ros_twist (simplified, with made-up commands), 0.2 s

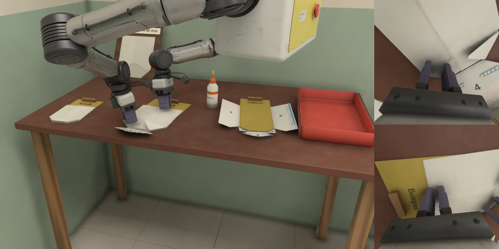R 422 -105 21, -20 16 -97, -24 95 20, 12. L 461 56 21, -11 -16 -98, -82 57 0, 26. Base. Camera -292 878 516, 48 -77 -43, -85 -53 0

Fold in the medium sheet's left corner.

right_twist: {linear: {x: 0.000, y: 0.000, z: 0.000}, angular: {x: 0.00, y: 0.00, z: 0.00}}
right_gripper: {position: 0.013}
left_twist: {linear: {x: -0.002, y: 0.001, z: 0.000}, angular: {x: -0.01, y: 0.02, z: -0.01}}
left_gripper: {position: 0.000}
cmd_vel: {linear: {x: 0.000, y: 0.000}, angular: {z: 0.00}}
